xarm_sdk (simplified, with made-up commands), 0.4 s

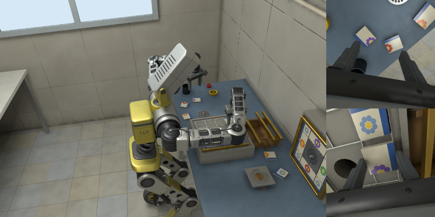R 457 8 117, 0 0 -100, 100 -5 0, 55. L 319 377 162, 0 0 -100, -91 -41 0, 74. Base. Camera -69 -1103 1161, 8 79 -61, 98 -16 -8
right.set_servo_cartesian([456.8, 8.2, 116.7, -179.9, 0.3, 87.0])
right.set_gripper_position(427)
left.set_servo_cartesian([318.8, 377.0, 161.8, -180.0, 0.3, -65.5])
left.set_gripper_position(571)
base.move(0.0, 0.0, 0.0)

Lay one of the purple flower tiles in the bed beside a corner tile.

right.set_servo_cartesian([457.7, 9.9, 114.8, -180.0, 0.1, 87.2])
right.set_gripper_position(350)
left.set_servo_cartesian([318.8, 377.0, 161.9, -180.0, 0.2, -65.5])
